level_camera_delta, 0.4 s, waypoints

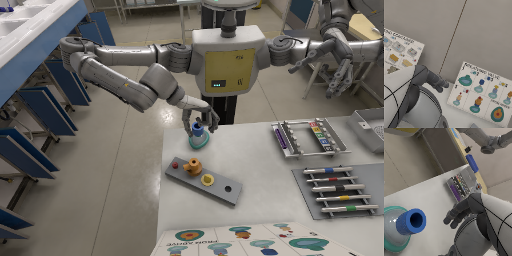R 2 518 464, 10 93 -35, 97 -1 24, 58, tips 13 14 134, 26 87 136, 7 88 135, -11 43 71. L 303 321 457, -70 61 -37, -51 -7 86, 104, tips 9 10 133, 26 -112 135, 7 -113 135, -11 -44 71. Camera 1490, -4 73 68, 100 6 0

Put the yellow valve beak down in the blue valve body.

R509507416517529498483t502510500i500492500m500490500r500501499 L500500499500500500500t500500500i500500500r500500500
